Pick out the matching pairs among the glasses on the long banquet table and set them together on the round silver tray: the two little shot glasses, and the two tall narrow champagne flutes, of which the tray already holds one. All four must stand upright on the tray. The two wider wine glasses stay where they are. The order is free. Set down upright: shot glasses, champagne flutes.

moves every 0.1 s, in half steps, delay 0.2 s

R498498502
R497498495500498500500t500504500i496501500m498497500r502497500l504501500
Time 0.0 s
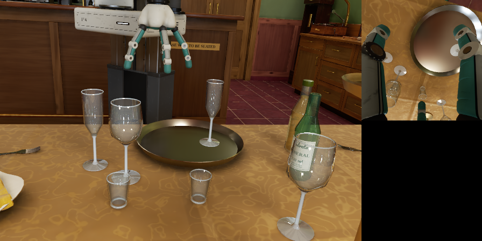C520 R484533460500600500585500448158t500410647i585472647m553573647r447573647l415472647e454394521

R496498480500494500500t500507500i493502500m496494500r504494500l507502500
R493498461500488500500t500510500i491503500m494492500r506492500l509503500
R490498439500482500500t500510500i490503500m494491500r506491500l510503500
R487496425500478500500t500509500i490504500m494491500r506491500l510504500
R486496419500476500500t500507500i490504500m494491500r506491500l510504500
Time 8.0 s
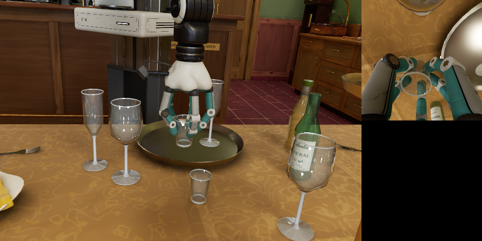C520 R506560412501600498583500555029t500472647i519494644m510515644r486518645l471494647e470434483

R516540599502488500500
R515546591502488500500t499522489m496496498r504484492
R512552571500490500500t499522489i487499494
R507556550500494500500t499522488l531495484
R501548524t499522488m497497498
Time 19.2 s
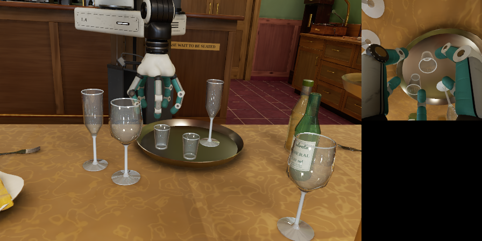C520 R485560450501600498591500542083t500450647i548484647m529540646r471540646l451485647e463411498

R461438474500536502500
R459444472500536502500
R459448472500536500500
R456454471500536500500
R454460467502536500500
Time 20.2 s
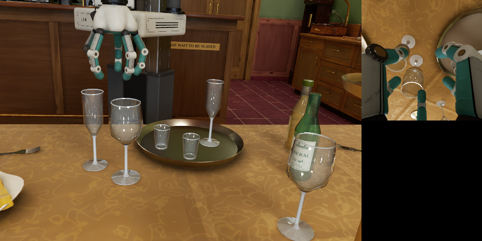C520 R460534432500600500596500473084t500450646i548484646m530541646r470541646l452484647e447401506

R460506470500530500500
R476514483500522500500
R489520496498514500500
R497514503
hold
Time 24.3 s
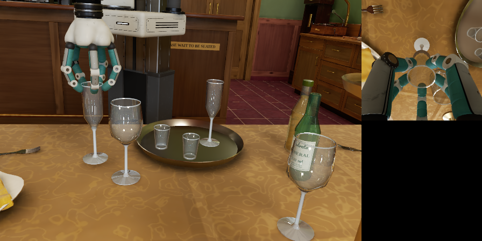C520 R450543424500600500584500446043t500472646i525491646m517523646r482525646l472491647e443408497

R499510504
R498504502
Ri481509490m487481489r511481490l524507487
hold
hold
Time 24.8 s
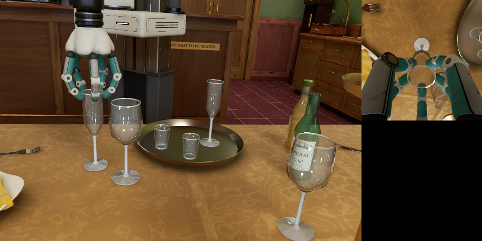C520 R450547424500600500584500446043t500472646i525491646m517524646r482525646l472491647e443410494

Rt500508497i490504496m493490496r506490496l513504495
Rt500500501i499500500m500499500r501500500l500500501
Rt500499500i501500500m500501500r500501500l499500500
Rm500501500
Rt500499499i500500499m500500499r499500499l500500499
Ri501500500m500500499r499500500l499500500
Rt500495500i505499500m503504500r497503500l495498500
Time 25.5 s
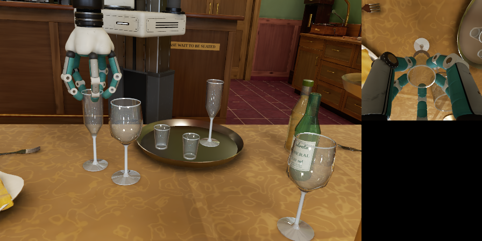C520 R450547424500600500584500446046t500470646i527490646m518525647r482527646l470491647e443410494

Rt500490500i512497500m506508500r494508500l490497499
Rr494507500l492497499
Rt500495500i507498500m503504500r497504500
Rr499500500l499499500
Rr501498500
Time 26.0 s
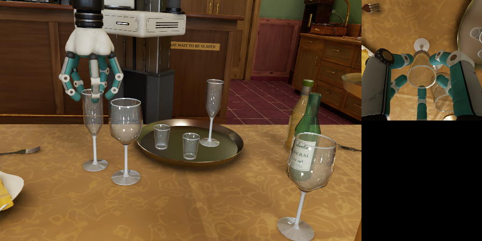C520 R450547424500600500584500446062t500461646i535488646m523531646r477533646l463488646e443410494

hold
hold
hold
hold
hold
hold
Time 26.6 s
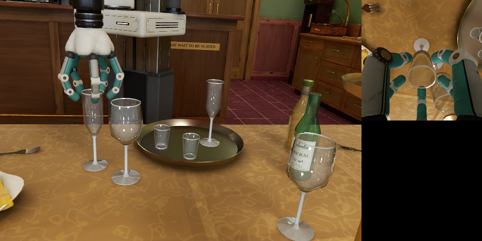C520 R450547424500600500584500446063t500460646i538488646m523532646r477532646l462487646e443410494

R501502504
R501510504
R498518502
R498526502
R498528502
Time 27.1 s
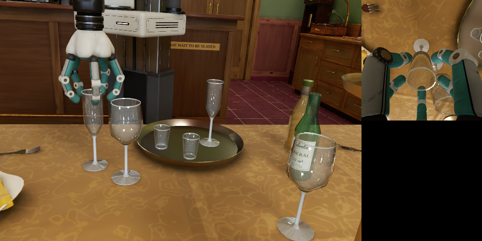C520 R450549424500600500584500446063t500460646i538488646m523532646r477532646l462487646e443411494

R498524502
R500514502
R501506504
hold
hold
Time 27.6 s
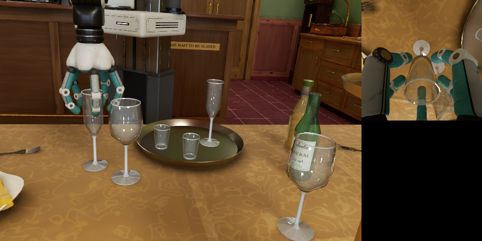C520 R450555424500600500584500446063t500460646i538488646m523532646r477532646l462487646e443414490

hold
Rt500503500i498501500m498498500r501498500l503501500
Rt500504500i496501500m497497500r502497500l504502500
Rm498497500
Rt500504500i496501500m498496500r502497500l504502500
Rt500504500i496501500m498496500r502497500l504501500
Rt500504500m498497500l504501500
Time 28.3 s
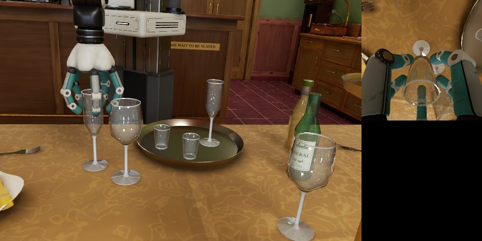C520 R450555424500600500584500446056t500464646i535489646m521530646r478530646l465489646e443414490

Rt500504500i497501500m497497500r502497500l504501500
Rt500504500i497501500m497497500r502497500l504501500
Rt500504500i497501500m497497500l504501500
R498498502t500504500i497501500m498496500r502497500l504501500
Rt500499500i497501500m498496500r499501500l499500500
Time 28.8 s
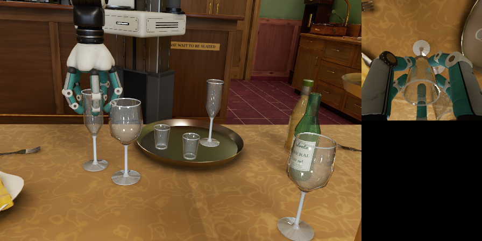C520 R450555424500600500584500446046t500470646i530490646m518525646r481526646l471490646e443414490

Ri497501500m501500500r499501500l499500500
Ri497501501
Ri496502501
Ri500501500m499499500l501500500
Rt500509496i489504494m491489494r508489495l513504494
Rt500517492i478507486m484479487r515479488l525508487
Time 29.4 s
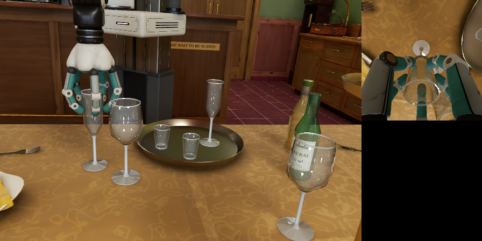C520 R450555424500600500584500446047t500469646i526491647m518524647r481527646l470491647e443414490

Rt500522488i470509480m480473480r519474482l532510480
Rt500521490i472510482m482475482r518475484l531510482
Rt500520490i473510483r517476484
Rl531510482
hold
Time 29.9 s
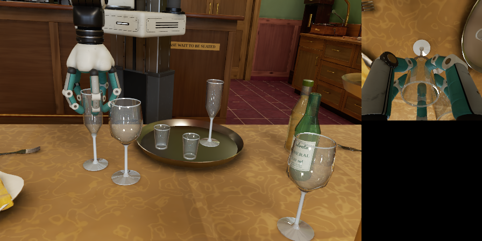C520 R450555424500600500584500446039t500473645i523492645m516522645r483524645l472491646e443415490

hold
hold
hold
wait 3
Ri474511484r516475484
hold
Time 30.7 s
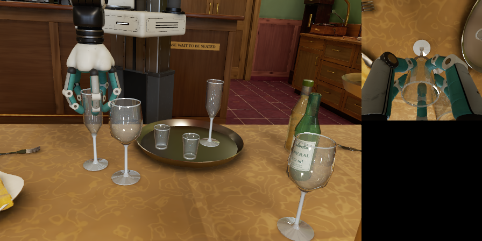C520 R450555424500600500584500446039t500473645i524492645m516522645r483524645l472491646e443415490

R498490502
R498480502
R498464502
R501446504
R501440504
